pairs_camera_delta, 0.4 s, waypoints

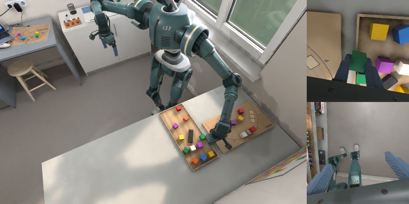R -286 -348 1072, 3 55 83, -71 -57 40, 110. L 367 253 1010, 3 55 83, -96 25 -13, 29. Base. Camera 1050, -3 -55 -83

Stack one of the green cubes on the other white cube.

R: position x=+0 y=+0 z=+0 | L: position x=+88 y=-32 z=-8 rotation rx=+0.1 ry=-1.8 rz=-2.8 grip=-10 | base forward=+0 left=+0 turn_left=+0.0
